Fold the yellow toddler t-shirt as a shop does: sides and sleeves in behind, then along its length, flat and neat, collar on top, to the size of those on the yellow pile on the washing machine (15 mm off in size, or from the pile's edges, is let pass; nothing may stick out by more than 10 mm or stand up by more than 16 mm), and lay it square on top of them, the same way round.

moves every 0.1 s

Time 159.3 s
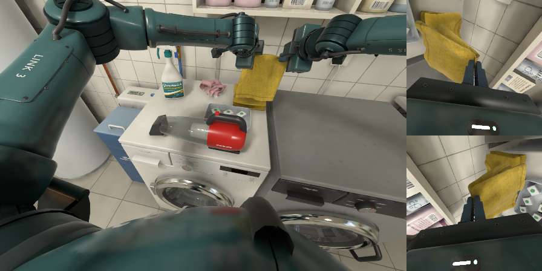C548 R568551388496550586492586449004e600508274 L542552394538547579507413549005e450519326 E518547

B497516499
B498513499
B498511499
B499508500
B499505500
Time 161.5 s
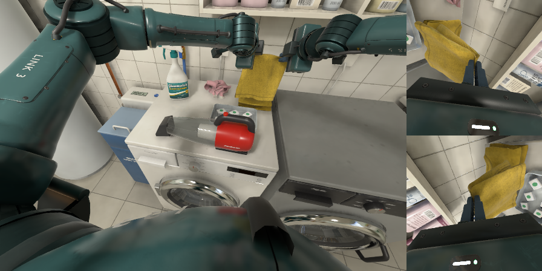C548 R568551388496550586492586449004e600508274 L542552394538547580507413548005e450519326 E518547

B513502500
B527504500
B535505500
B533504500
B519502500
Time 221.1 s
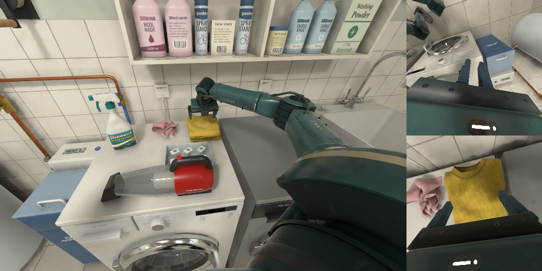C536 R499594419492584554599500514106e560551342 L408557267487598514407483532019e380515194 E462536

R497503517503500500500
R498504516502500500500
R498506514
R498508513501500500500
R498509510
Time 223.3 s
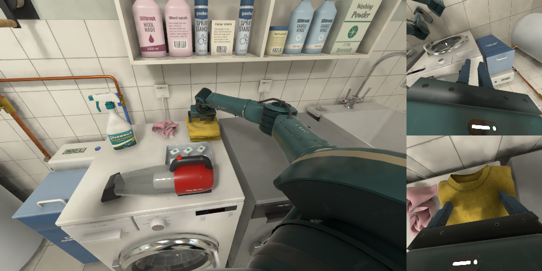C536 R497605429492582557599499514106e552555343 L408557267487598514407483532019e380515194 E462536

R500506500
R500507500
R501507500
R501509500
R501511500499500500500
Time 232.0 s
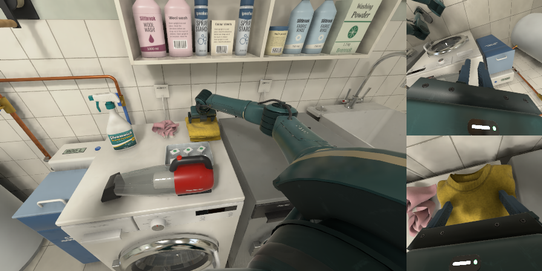C536 R497606429492581558599500515107e552556343 L408557267487598514407483532019e380515195 E462536

R500494500498500500500
R500487500
R500483499499500500500
R500482497
R500484495501500500500
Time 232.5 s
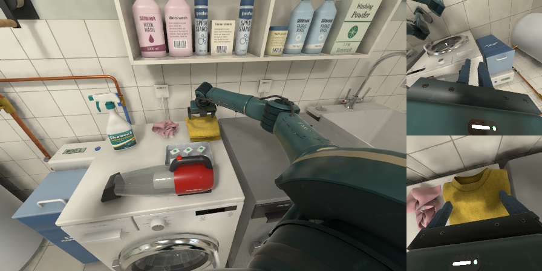C536 R497599428492583556599500515107e553553343 L408557267487598514407483532019e380515194 E462536

R502486492
R502487488503500501500
R502489483504500501500
R503491481504500501500
R503493483503500501500
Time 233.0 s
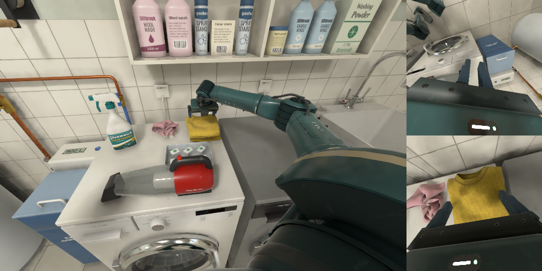C536 R499593421491579561599500515107e562552342 L408557267487598514407483532019e380515194 E462536

R502496487503500501500
R501498493
R500500497
hold
hold
R500500496
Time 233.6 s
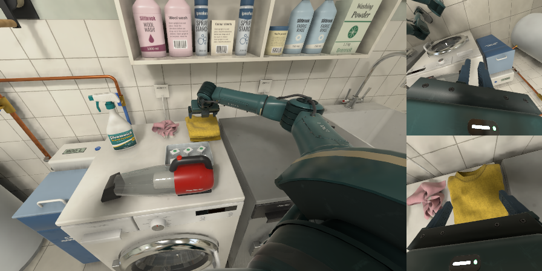C536 R499592418490577563599501514107e565551341 L408557267487598514407483532019e380515194 E462536

R501499491
R503499485501500500500
R503499480
R504499477
R503498476501500500500
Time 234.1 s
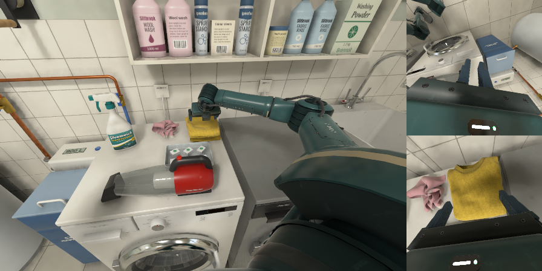C536 R500591409490577564599501514107e571551339 L408557267487598514407483532019e380515194 E462536

R503498475
R503499475
R504499475
R504499476501500500500
R504498476
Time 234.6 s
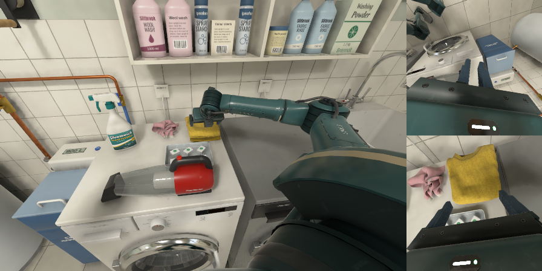C536 R502590396490575565599500514107e578550335 L408557267487598514407483532019e380515194 E462536

R503498475
R503498476501500500500
R503499478
R502499483
R501499488
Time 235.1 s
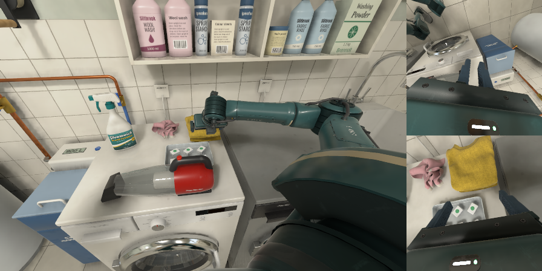C536 R504590385490574566599500514107e582550333 L408557267487598514407483532019e380515194 E462536

R501500494
hold
hold
hold
R500500504
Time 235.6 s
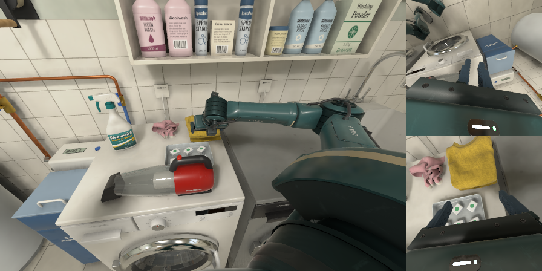C536 R504590383491575566599500514107e583550333 L408557267487598514407483532019e380515194 E462536

R501500508499499500493
R502500512498499501500
R504500515498498501488
R505500520497498501500
R505501524497498501493
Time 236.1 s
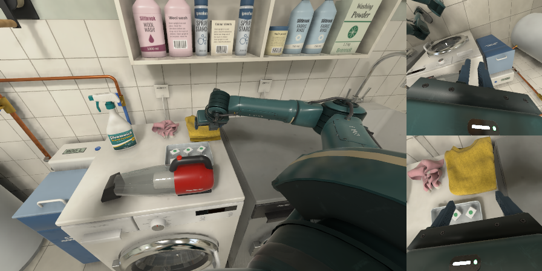C536 R506590391488577563599502517088e583549333 L408557267487598514407483532019e380515195 E462536

R505501525497497501500e499496501
R506501525496497501493
R507500524496497502500
R506501524496497502493
R506501524497498501500
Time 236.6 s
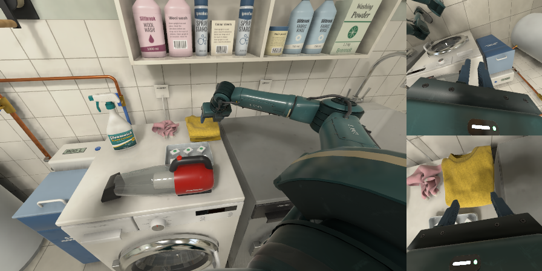C536 R509590403483581557597506522072e582549333 L408557267487598514407483532019e380515194 E462536

R505501523497498501493
R506501523497498501500
R507502523496498501493
R506502523496498501500
R506503522496498502493
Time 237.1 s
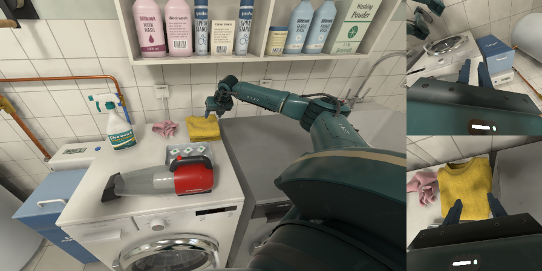C536 R512591416478584549596510526053e577549336 L408557267487598514407483532019e380515194 E462536

R506505522497498502500
R507508522497498501494
R507511521496499500500
R507513520496499500495
R506512517497499501500
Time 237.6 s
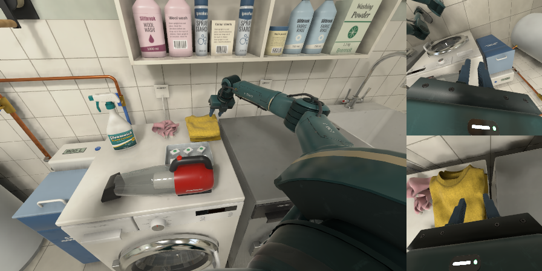C536 R515596427476587543595513527040e568551340 L408557267487598514407483532019e380515194 E462536

R505510514498499501500
R504508510
R502506507499499500500
R501503504
R501500502500500500497
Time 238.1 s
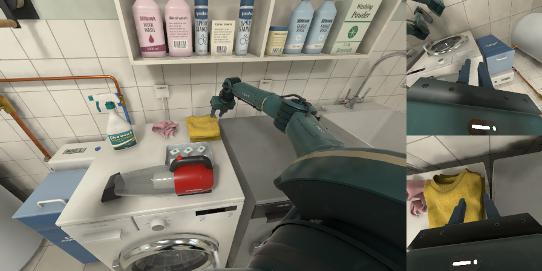C536 R517600432474588540595515529040e562552341 L408557267487598514407483532019e380515194 E462536

R501499500500501500497
hold
R500500500500500500500
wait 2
R500501500
R500504500
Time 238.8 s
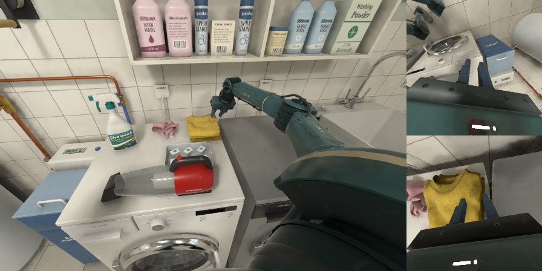C536 R517600432474588540595515528037e562552341 L408557267487598514407483532019e380515194 E462536

R500505500
R500506500
R500505500
R499506500
R499506500
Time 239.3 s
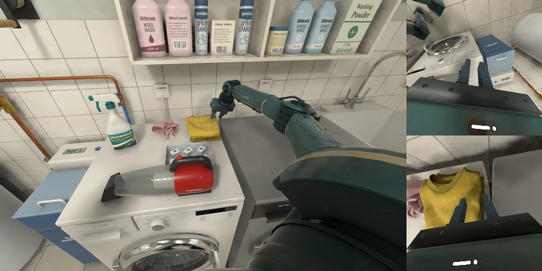C536 R517602432474588540595515528037e562554341 L408557267487598514407483532019e380515194 E462536

R500506500
R500505500
R500505500
R500505500
R500505500
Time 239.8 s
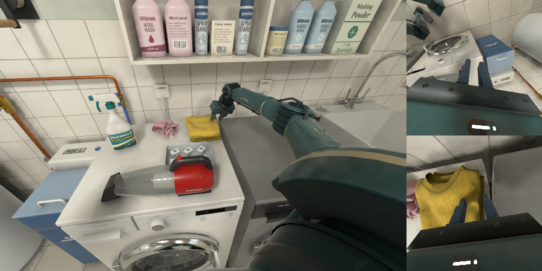C536 R517606432474588540595515528037e561555341 L408557267487598514407483532019e380515194 E462536

R500506500
R500506500
R501506500
R501506500
R500507500
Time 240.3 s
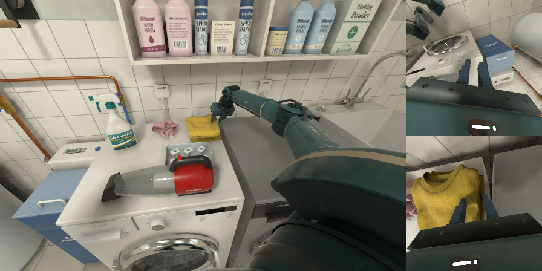C536 R517608432473588540595516528037e561556341 L408557267487598514407483532019e380515195 E462536

R500500500
hold
hold
hold
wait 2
R499501500500499500496
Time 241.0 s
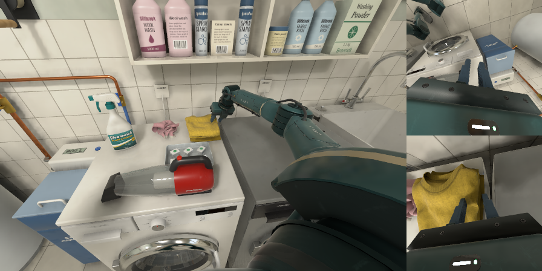C536 R517607432474588540595516528037e561556341 L408557267487598514407483532019e380515195 E462536

R499500499500499500492
R498500499
R499501500500500499496
R498501500500500499494
R498501499500500500493
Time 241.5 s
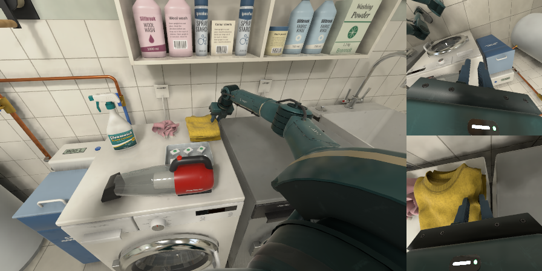C536 R515607432473588540594515529019e561556341 L408557267487598514407483532019e380515195 E462536

hold
R499501500
hold
hold
hold
R500501500499500499503
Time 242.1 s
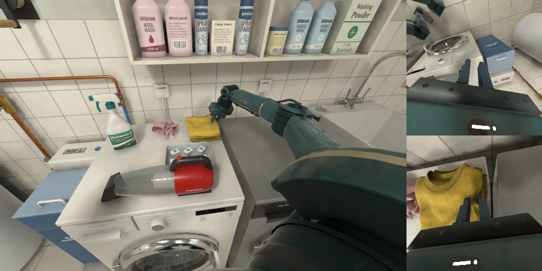C536 R515607431473588540594516529018e561556341 L408557267487598514407483532019e380515195 E462536

R499501500499500501494
R498501500499499503490
R498501499498498505500
R498501500498497506497
R498501500499497505496
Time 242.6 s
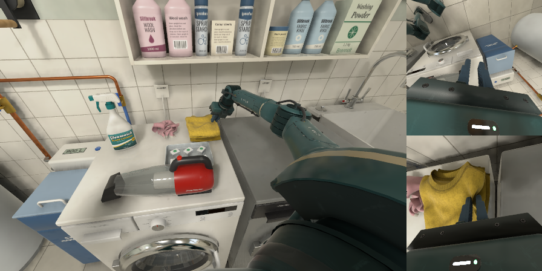C536 R514607431465586537592523532006e560556341 L408557267487598514407483532019e380515195 E462536

R498501499499498504500
hold
R499502500500499501503
R499501500500500500500
R499501500500500500497
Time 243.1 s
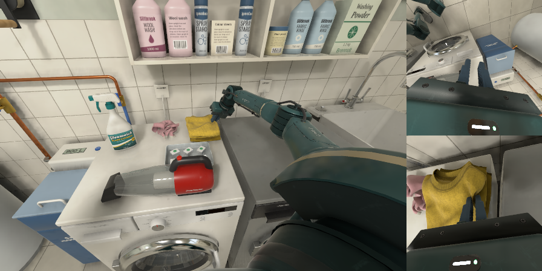C536 R514607431463585536591526533006e560557341 L408557267487598514407483532019e380515195 E462536

hold
R500501500500500500504
R500501500
R499501500500500500497
hold
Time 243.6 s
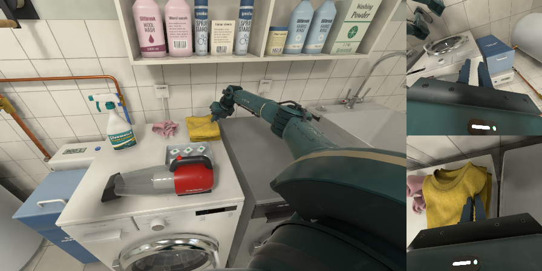C536 R513607431462585536591526533004e560557341 L408557267487598514407483532019e380515195 E462536

hold
R500502500499500500504
hold
R500501500
hold
R500501500500500499505
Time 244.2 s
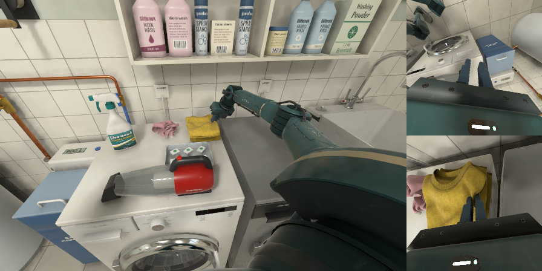C536 R514607431462585536591526533006e560557341 L408557267487598514407483532019e380515195 E462536

R501501500501501499500
R501501501501502498506
R503502501501503498500
R503501501500504498507
R504502501500504499500
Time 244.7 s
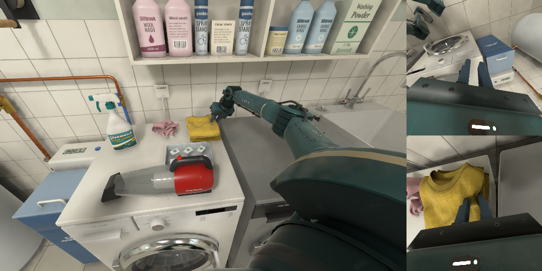C536 R515607431466586538592523530021e561556341 L408557267487598514407483532019e380515195 E462536

R502501501500504500506
R503502500500504500500
R503502500500504502504
R503502501500503504500
R502502501500502505500
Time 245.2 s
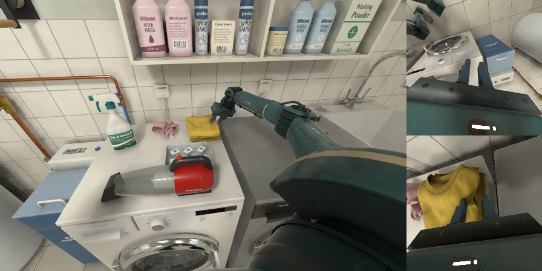C536 R516608431468586540594525523034e563557340 L408557267487598514407483532019e380515195 E462536

R502502500499502506500
R501503500499501506500
hold
hold
hold
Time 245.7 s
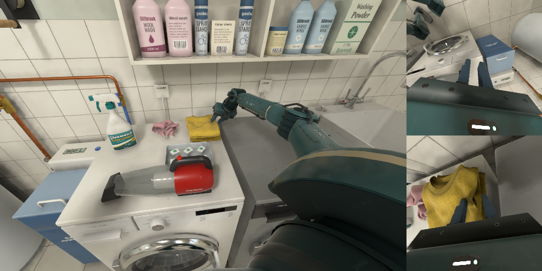C536 R516608431461583540592533521034e565558340 L408557267487598514407483532019e380515195 E462536

R501501500501500495497
R501500500501500490494
R500500500501500491500
R499501500500499495495
R499501500
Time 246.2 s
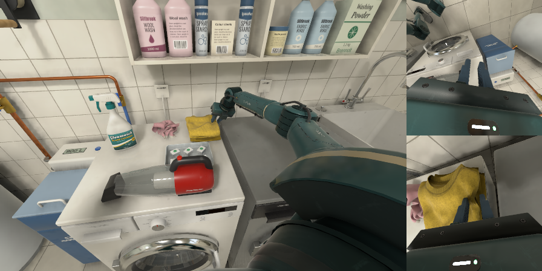C536 R516608431469586541595524522024e564557340 L408557267487598514407483532019e380515195 E462536

R499502501500499500500
hold
hold
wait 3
R500502500499500502500
R500502501499500505500
